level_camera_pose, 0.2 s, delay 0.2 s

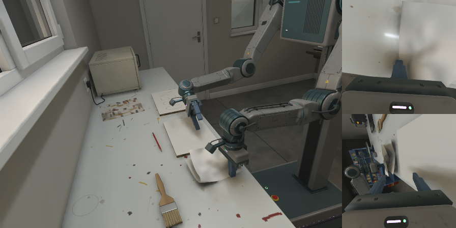R 70 487 840, 19 50 -84, -11 87 49, 76. L 156 552 577, 0 100 1, -32 -1 95, 0. Camera 565, -5 45 89, 99 11 0
R517622460519550416489587549076 L539638394500600501468499595000

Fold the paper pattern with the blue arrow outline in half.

L539637394501600501468499595000
